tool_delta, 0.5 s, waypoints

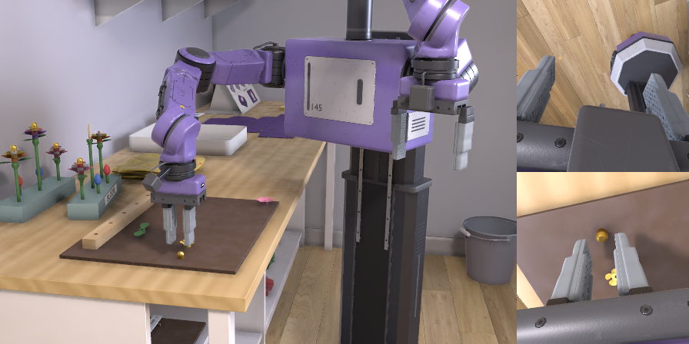R -151 433 1142, 0 100 0, -97 0 24, 26. L 269 230 965, 0 100 0, -74 0 67, 94. Base. Camera 484, 0 26 97, 100 0 0

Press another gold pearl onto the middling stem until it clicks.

R502500526500501501500 L500500500 B500500500
